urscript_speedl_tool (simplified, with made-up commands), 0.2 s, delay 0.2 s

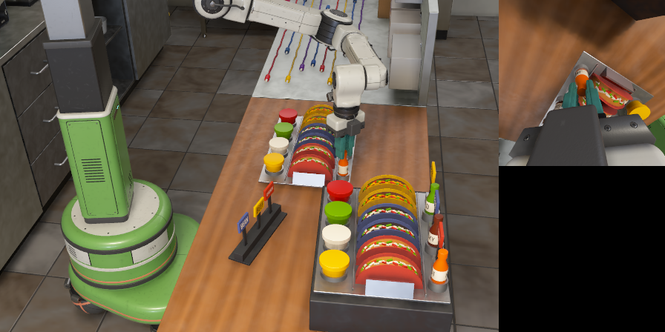R 219 995 1485, 0 100 0, -86 0 -51, 17. Base. Camera 1917, -2 57 82, 100 4 0

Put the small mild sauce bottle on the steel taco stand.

speedl(in_tool([0.000, 0.000, -0.014, 0.00, 0.00, 0.00]), a=5)
rq_move(182)
set_base([0.000, 0.000, 0.00])
